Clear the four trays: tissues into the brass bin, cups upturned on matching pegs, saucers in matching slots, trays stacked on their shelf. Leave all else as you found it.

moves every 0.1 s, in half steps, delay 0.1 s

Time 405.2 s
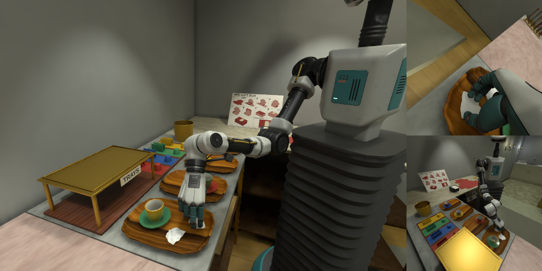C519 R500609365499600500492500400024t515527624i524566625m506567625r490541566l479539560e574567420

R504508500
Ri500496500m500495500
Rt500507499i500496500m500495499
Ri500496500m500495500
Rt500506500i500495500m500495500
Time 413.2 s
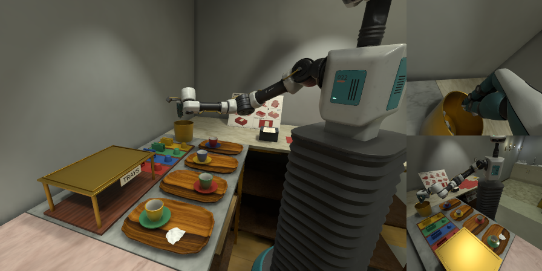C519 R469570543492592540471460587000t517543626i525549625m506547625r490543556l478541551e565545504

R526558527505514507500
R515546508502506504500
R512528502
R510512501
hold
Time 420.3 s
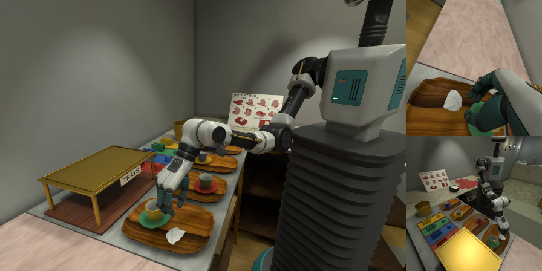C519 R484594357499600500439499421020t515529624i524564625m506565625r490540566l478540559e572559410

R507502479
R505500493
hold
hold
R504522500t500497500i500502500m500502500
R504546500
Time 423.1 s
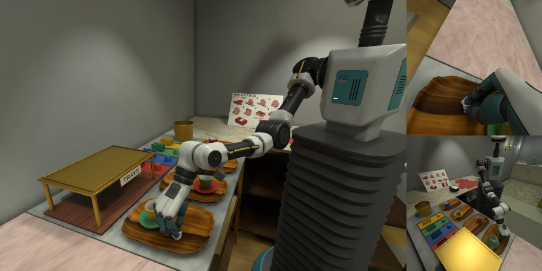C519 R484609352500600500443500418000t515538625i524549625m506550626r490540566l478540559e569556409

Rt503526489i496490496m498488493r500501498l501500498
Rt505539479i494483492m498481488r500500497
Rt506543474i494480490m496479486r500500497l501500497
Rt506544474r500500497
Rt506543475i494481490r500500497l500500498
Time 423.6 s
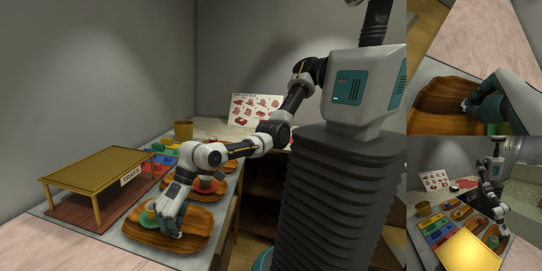C519 R484609352500600500443500418000t515540625i523548625m507549626r490540564l479540557e569556409

Rr500500497l500500498
Ri494480490r500500497l500501498
Rl500501498
hold
R506496501
R506482501r500501497
R506452503
R505418507500502500500
R503386528500508502500m497479486l500501498
R503356556501518506500
R502332593501530508500
R504500501500500500500
hold
hold
hold
hold
hold
R504496501
R504490501
R504486501
R504480501
R504476501
R504470501
R504466500
R504460500
R504456500
R504500501
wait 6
R504498500t505537480i495484492m497482489r500500498
Rt503517491i498497497m499496495r500500501l501499501
Rt501496499i501512501m500511499r500499503l500499504
Rt500489499i501515501m500515499r500498503
Rt500487499i501519501m500518499
Rt500485498i500522500m499521498
Rt501482498i499525499m499524498
Rt501480497i500530499m498526496
Rt501479497i499530499m498529496
Ri498531499m497530495
Rt502480497i497531499
Rt502481496i496531499
Rt503481496i495531498m496530495
Rt503482496i494531499m497529496
Rt504483496i493530499
Rt504484495i492530498m496529495
hold
Rt505484495l500499504
Rm495529495
Rm495530496
Rt506484495
Rm494530496
Rr500500502
Rt507484495
Rm493530496
Rm493529496
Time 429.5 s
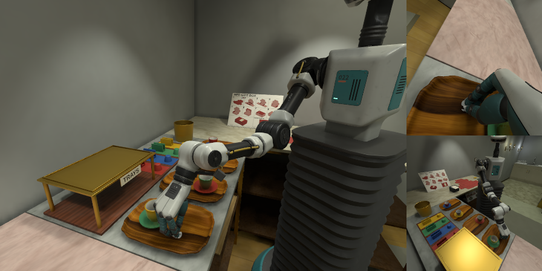C519 R484609353500600500443500418000t515539625i523549625m506550625r490540561l479540555e569556409

Ri492530498
Rt508484495m492529496
Rl500499504
Rt508485495
Ri492530498m492528496
Rt509485495m491528496
Rt509492496i494524499m493522498l500499504
Rt509481495i491533497m498523501r500500502
Rt508479495i491536496m501521503
Rt502483499i498528500m502517504r500500502l500500502
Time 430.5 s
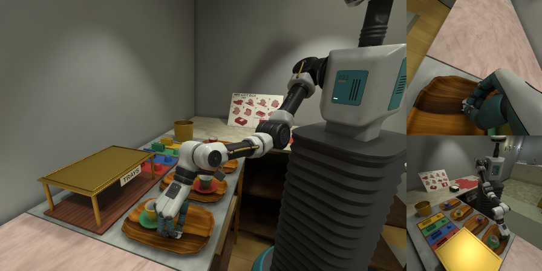C519 R485609353500600500443500418005t519535623i520552623m504557622r490540562l479539557e569556409

Rt497486501i502522502
Rt495488501i504520503m502514503r500500502
Rt495490501i504517502r500500502
Ri503513502r500500502l501500502
Rr500500502
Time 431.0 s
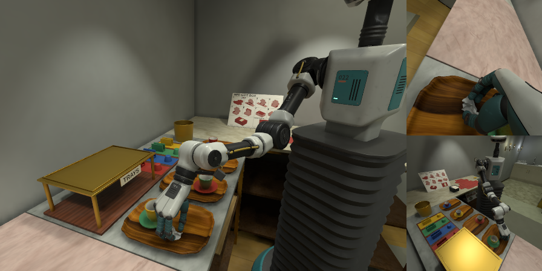C519 R485609353500600500443500418024t517526624i522564624m506566624r490540563l478539558e569556409

hold
Rl500500501
Rr500501501
hold
Rr500501501
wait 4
R506502501
hold
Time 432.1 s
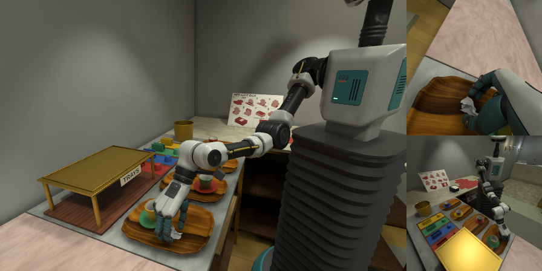C519 R484609353500600500443500418036t515522624i523572625m506572625r490540566l479539560e569556409

R508502501
hold
R508502501
hold
R506504501t500505500i500495500m500495500
R506506499
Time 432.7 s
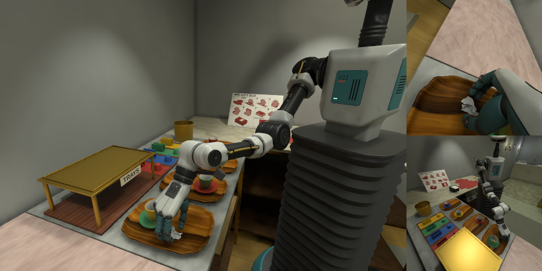C519 R484609353500600500443500418036t515522624i523572625m506572625r490540566l479539560e570556409

R506506499i500495500m500495500
Rt500504500i500495500m500495500
R506504501i500495500m500495500
Rt500504500i500495500m500495500
Rt500504500i500494500m500494500
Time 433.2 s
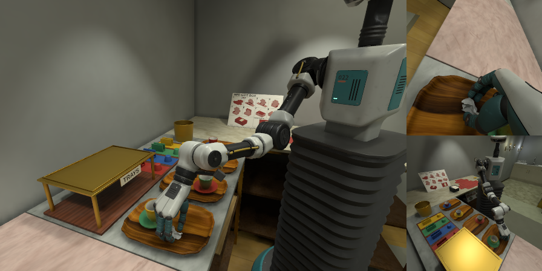C519 R484609353500600500443500418026t515526624i524567626m506567626r490540566l479539560e569556409

Rt500504500i500494500m500494500
Rt500504500i500493499m500494499
Rt500499500i500492499m500494499
Ri500492499m500494499
Rm500494500
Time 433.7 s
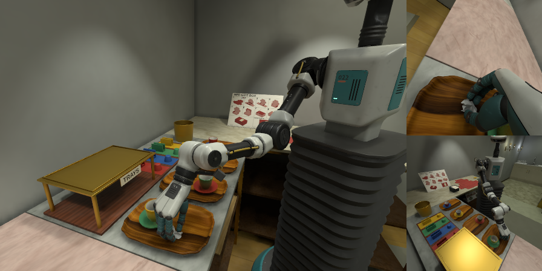C519 R484609353500600500443500418017t515530624i524562626m506561626r490540566l479539560e569556409

Ri500493500m500495500
Rm500495500
Ri499492499m500494499
Ri499491499m500494499
Ri499491499m500494499
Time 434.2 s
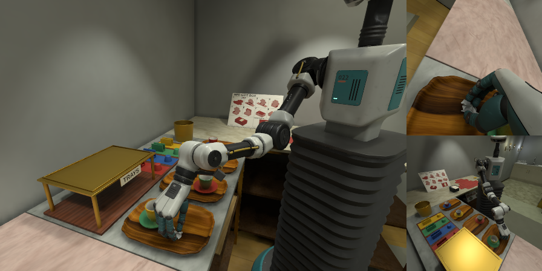C519 R484609353500600500443500418014t515528624i525558627m507556626r490541566l479539560e569556409

Ri499490498m500494499
Ri499490497m500494499
Rm499494499
Rt501515497i497491497m499493497r500500499l500501499
Rt503530489i495486494m498487492r500500497l501500497
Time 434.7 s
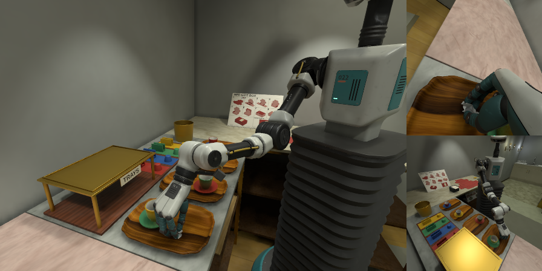C519 R484609353500600500443500418008t515528624i524550625m507551626r490541566l479539560e569556409

Rt505542480i493479490m497481488
R508500501
R506486501
R506464503
R507430505502502500500l501501497
R506398519502506502500
R504368544502514504500
R504340578503526506500
R504498501500500500500
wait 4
Rr500500497
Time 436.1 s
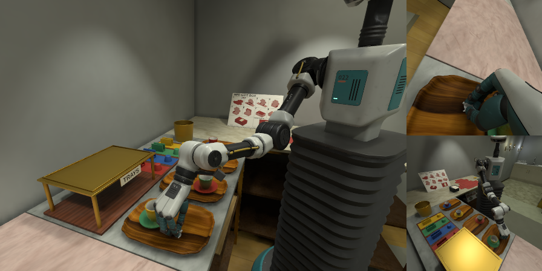C519 R484609353500600500442500418000t516536622i523548625m506548624r490541565l479539559e570557409

Rt505533483i493480490m498484490l501500497
R504498500t503526488i494484492m498487492r500500497
R504496500t503522491i495486493m498489494l500500498
R504494500t502518493i496489495m499490495r500500497l500500498
Rt501515495i496490496m499491496l500500498
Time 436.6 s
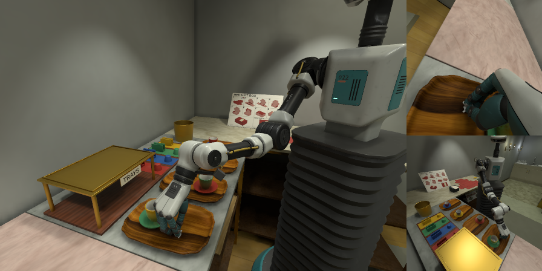C519 R484609353500600500442500418000t516538622i524547625m506547624r490541562l479540556e570557409

R506492497t501513496i495492496r499500497l500500498
Rt501512497i495493497m500493497l500501498
R506492499t501510497i496494497m502495497r500501497l500501498
R506492499m502495497r500501498l500501498
R506492499t501508497r500501498
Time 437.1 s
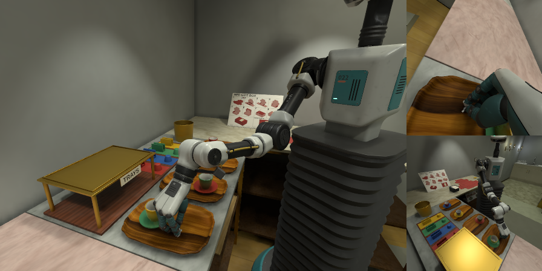C519 R484608353500600500442500418000t515539623i524548625m504546625r490541558l479541553e570557409

Ri497492497m500494497r500501499l500501499
R506492499l500501499
R506490499t500507498r500501499
Ri497492497
hold
Ri497493497
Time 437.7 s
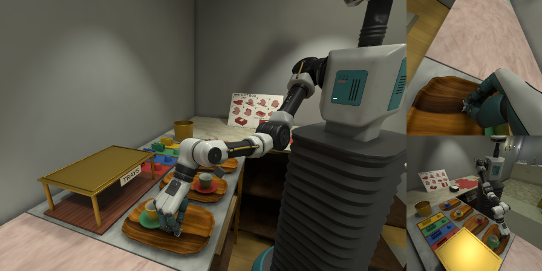C519 R484607353500600500442500418000t516539623i525548625m505547625r490542556l478542551e570557409

hold
R504492498
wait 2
R504490498
R504484498
R504474498
R504464498
R504452498
R504440498
R502426498
R502414498
R501404496
R501394496
R501388496
R501386496
R500384496
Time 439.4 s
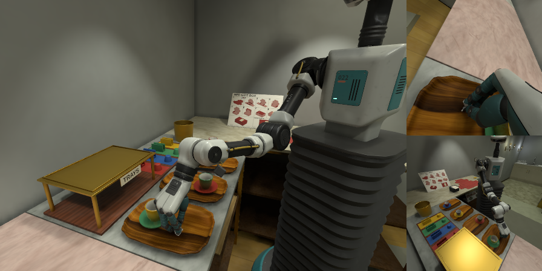C519 R485607354501600501442502418000t516539623i525548625m505547626r490543556l478542551e570557409

hold
R506498501500500500500
hold
hold
hold
hold
Rm499503500
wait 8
Rt500490501i499514500m502518499r500497510l501497509
Rt500479501i498529499m502527498
Rt500475500i497536498m503530497
Rt500472500i495538497m503534496r500498510
Rt500469499i494538497m503535494
Rt500466498i492537497
Rt501465498i490537497m504535494
hold
Rt502464499i490538496
Ri489537496m505534495l501498508
Rt503464499i490537497
Rt503463498i490538497m505534494
Ri490537497m506534495
Rt504463498i489537496m503527498
Rt505463498i490538496m502522500
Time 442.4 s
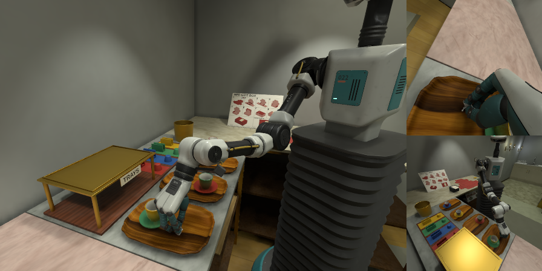C519 R485607354502600501442502418000t515536624i524548625m505549624r490542557l478541552e570557409

Rt505463498i490537497m501520500
Rt504470500i491537497
Rt501481501i490536497
Rt500485501i491537497
Ri490537496
Rt500486500m501520501
Ri492538496
Ri490538497m501520501
Ri491536497m501521501
Ri491536497
Rm501521502l500499506
Ri496530500
Ri500523501
Ri501521502r499501505
Ri501520502
Ri501519502
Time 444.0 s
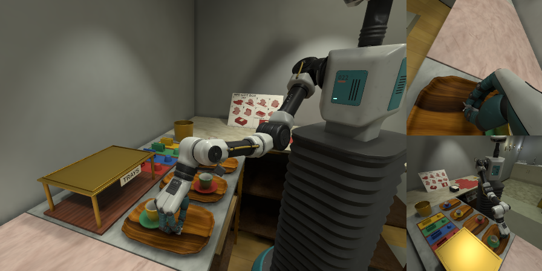C519 R485607354502600501442502418005t515531624i522548623m505554623r491540561l479539555e570557409

Rl500501503
Rl500501503
Ri501519502
Ri502520502r500501504
Ri502518502r500500502l500500502
Rr500500502l500500502
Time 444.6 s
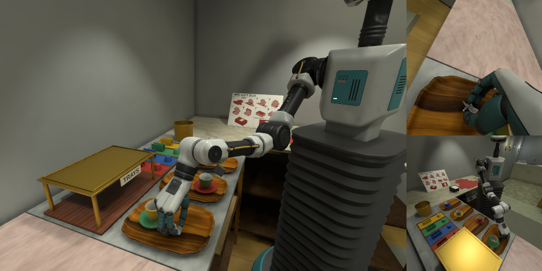C519 R485607354502600501442502418022t515525624i522560624m506565625r490540564l479540558e570557409

Rr500500502
hold
Rl500500501
hold
hold
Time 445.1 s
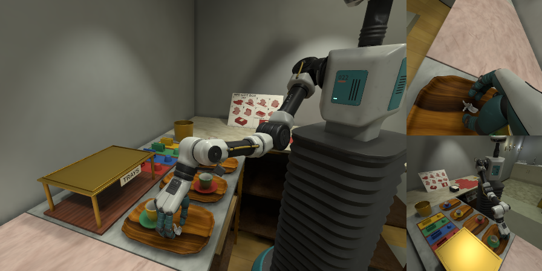C519 R485607354502600501442502418034t515522624i524570625m506571625r490540566l478539559e570557409

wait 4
R506498499
R506496499
hold
hold
Rt500505500i500495500m500495500
R504494500
hold
Ri500494500m500494500
Rt500504501i500494500m500494500
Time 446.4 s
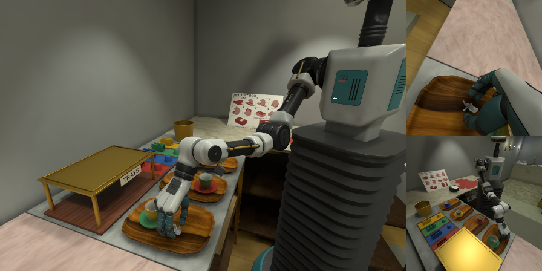C519 R485607354502600501442502418031t515524624i524569626m506570626r490540566l478539560e570557409

Rt500499501i500494500m500494500
Rt500498500i500494499m500494499
Ri499493500m500493499
Ri499494500
Ri499494500m500494500
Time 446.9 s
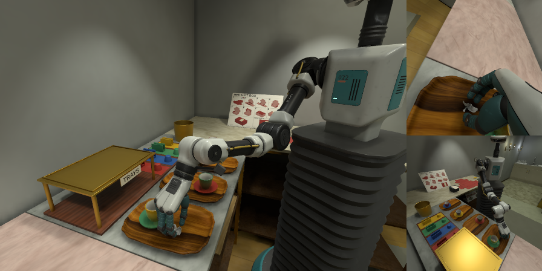C519 R485606354502600501442502418025t515524624i524564626m506564626r490540566l478539560e570557409

Ri500493500m500494500
Ri500493499m500494500
Ri500492499m500494499
R506498499i500492499m500493499
R506488499m500494499
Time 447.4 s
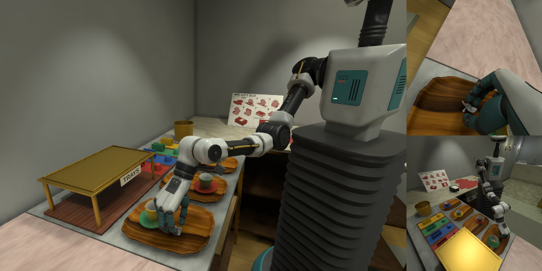C519 R485606354502600501442502418019t515523624i524556626m506557626r490540566l478539560e570557409

R506472501i499495499m500494499
R504442503500502502500t501512498i498494498m499495498r500500499l501500499
R504410514500504504500t500506500i499495499m500495500r500499500l501500500
R501382540501514506500t500506500i499494499m500494500r500499500
R499356573501526510500t500506500
R498332613502538514500
R504498501500500500500
hold
Rt500509499i498494498m499495498r500500499
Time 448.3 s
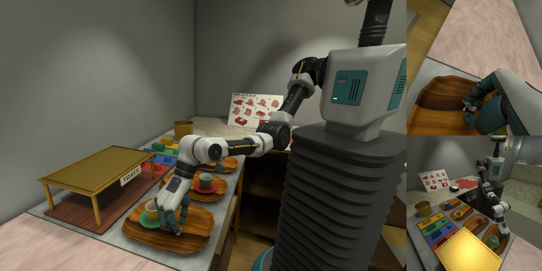C519 R486605354503600502442503419013t515525624i525554626m507554626r490540566l479539560e570557409

Rt502523494i496487495m499488494r500500497l500500498
Rt504537486i494481491m498482489l501500497
Rt505541482i494478489m498479487
Rt500501500i499497499m500498499r500500499l501500499
Rt500505501i499494499m500494500r500499500l500499500
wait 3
Rt500505501
Ri499498499m500499499
hold
Rt500505500
Rt500506500
hold
Rt501512497i497489496m499494497r500500499l500500499
Rt500503500i499495498m500501500r500501500l501500500
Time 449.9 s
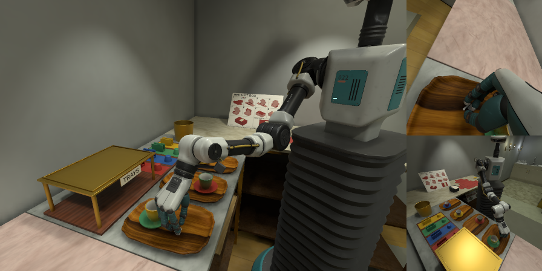C519 R486605354503600502442503419010t515529624i525555627m507552625r490540566l479539560e570557409

R504498500t500494500i499515498m500518500r500501500
Rt500491500i499519499m500520500r500500501
Ri501519499r500500501
Ri501519499
Ri501519499
Rm500519501
Ri501520499m500519501
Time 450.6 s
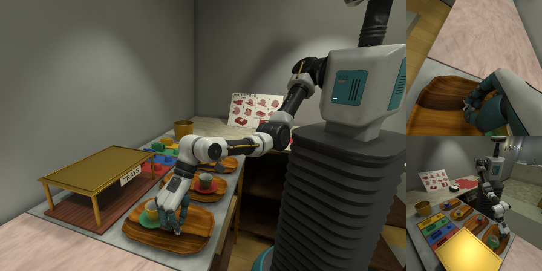C519 R486605354503600502442503419009t515529624i523552626m506554624r490540566l479539560e570557409

Ri500520500
Ri500517500
Ri501516501
R506498497m500509501
hold
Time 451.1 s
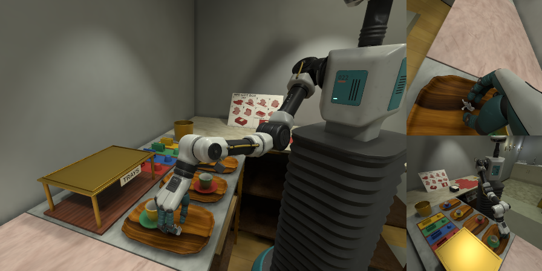C519 R485605355503600502442503419026t515524624i523563625m506566624r490540567l479539560e570557409

Rr500500499
hold
hold
hold
hold
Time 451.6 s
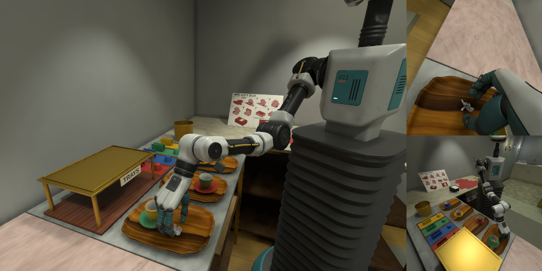C519 R485605354503600501442503419035t515522624i524572625m506572625r490540566l479539560e570557409

R506504499
R506504499
hold
hold
hold
R506492501
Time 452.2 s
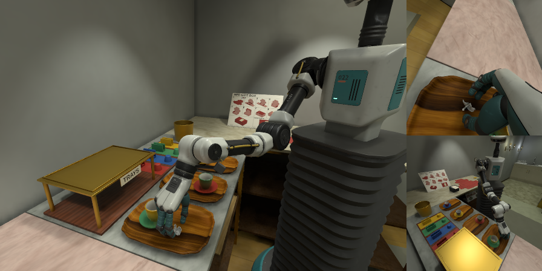C519 R485606354503600502442503419035t515522624i524572625m506572625r490540566l479539560e570557409

R506480501
R504458500
R504438498
R504424498
R506422499
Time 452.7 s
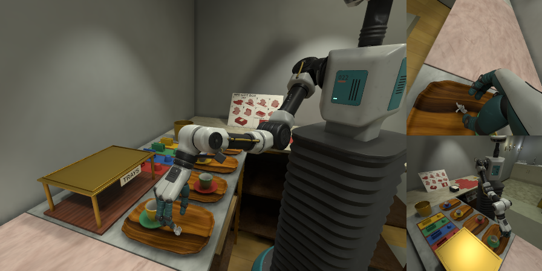C519 R485596354503600501442503419035t515522624i524572625m506572625r490540566l479539560e570556408

R506422499
R506428499
R504448500
R504466500
R504486500
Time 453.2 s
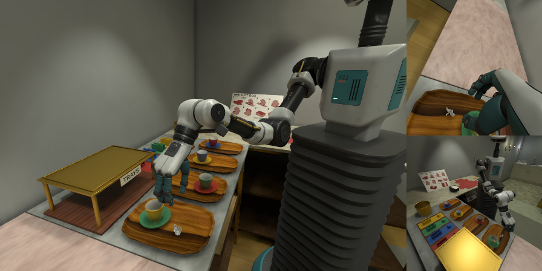C519 R486579355503600501442503419035t515522624i524572625m506572625r490540566l479539560e568552406

hold
hold
R504500500
hold
R504498500
R504498500
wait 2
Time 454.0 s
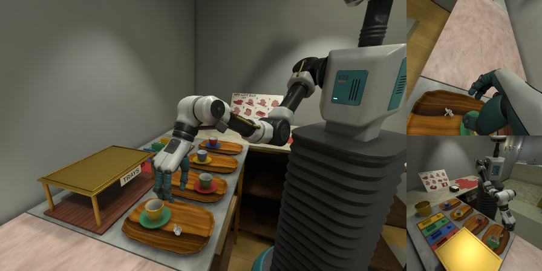C519 R486578355503600502442503419035t515522624i524572625m506572625r490540566l479539560e567552406

R501510496
R501524492500500502500
R500546486498498502500
R499564480499498504500
R497576478499498504500
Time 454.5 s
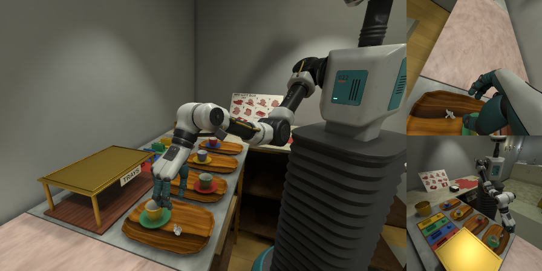C519 R485584353502600501442502418035t515522624i524572625m506572625r490540566l479539560e568552406

R497576478499498504500
R500566486
R503554494498498502500
R504536498
R506524499
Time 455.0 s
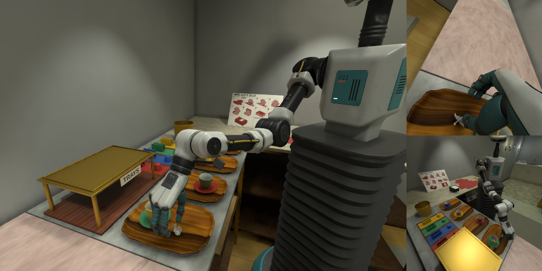C519 R483600349500600500444500417035t515522624i524572625m506572625r490540566l479539560e568552406

R506514499
R508514499
R508516501
R510518501
R510516503
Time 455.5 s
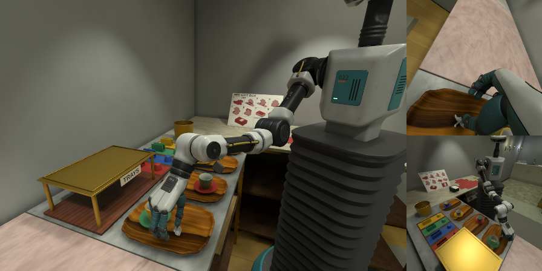C519 R483602348499600499443498418036t515522624i524572625m506572625r490540566l479539560e568552406

R510514503
R508510503
R508512503
R508514503
R508514503
R510516503
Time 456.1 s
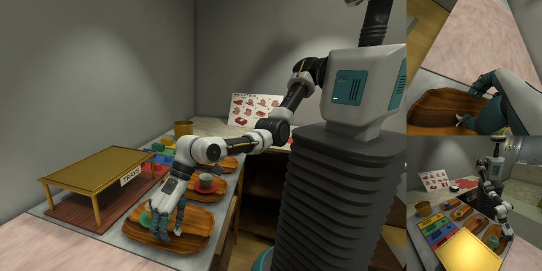C519 R483603348499600499444499417036t515521624i524572625m506572625r490540566l479539560e567552406

R510516503
R510518503
hold
hold
R511518505
hold
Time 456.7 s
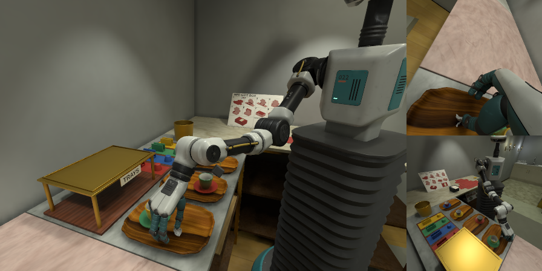C519 R482604348499600499443498418036t515521624i524572625m506572625r490540566l479539560e567552406

hold
R513516504
R513516504
R513516504
R513516504
R513516504
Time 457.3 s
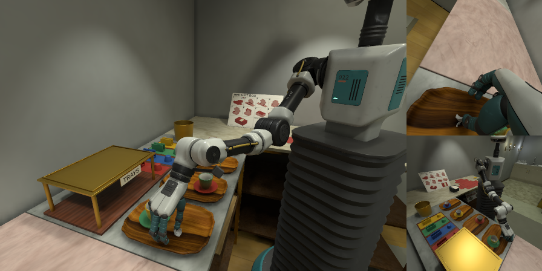C519 R482604348499600499443498418036t515522624i524572625m506572625r490540566l479539560e567552406

hold
R513516504
hold
hold
hold
R513516504
hold
hold
hold
R512516502
hold
R512516502
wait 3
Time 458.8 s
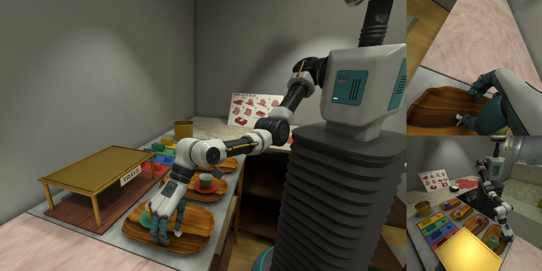C519 R482605348499600499443498418036t515522624i524572625m506572625r490540566l479539560e567552406

R512516502
hold
hold
R513516504
R513518504
hold
hold
hold
R513518504
hold
hold
R513518504
hold
R515518504
R515520504
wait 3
R515520504
hold
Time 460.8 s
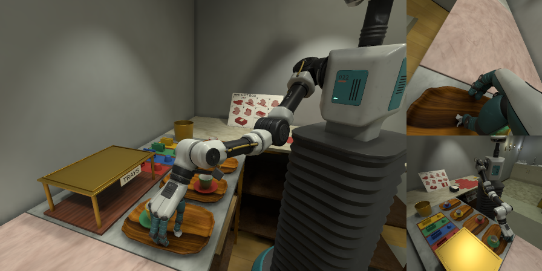C519 R482606348498600498443498418036t515522624i524572625m506572625r490540566l479539560e567552406

hold
hold
hold
R515520506
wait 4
R515520506
hold
hold
hold
R515520506
hold
hold
R515520506
hold
R515520508
hold
hold
R515520508
hold
hold
R515520508
hold
hold
R515520508
hold
hold
hold
R508512503
R504504500
R504502498
hold
hold
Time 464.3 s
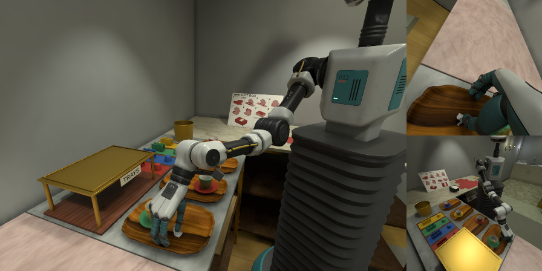C519 R482607348499600499444498417036t515522624i524573625m506572625r490540566l479539560e567552407

hold
hold
R501502496
hold
hold
R501502496
hold
hold
R501502496
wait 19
